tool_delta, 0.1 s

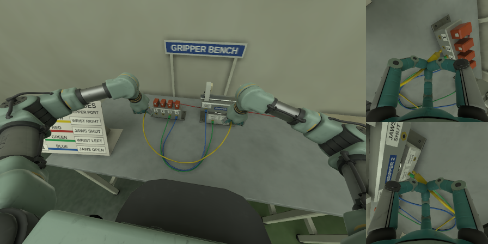R 249 460 439, 9 92 39, -18 40 -90, 2, tips 0 -9 130, 9 2 134, -9 1 134. L -204 457 510, 4 91 40, 11 -40 91, 2, tips 0 9 129, 9 -2 134, -9 -2 134. Base. Camera 623, 0 73 69, 100 0 0

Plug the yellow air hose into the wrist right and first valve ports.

R499511572515498498498t500504498i485495489m516495488 L498489571486497502498t500496498i485505489m515505489 B500500500
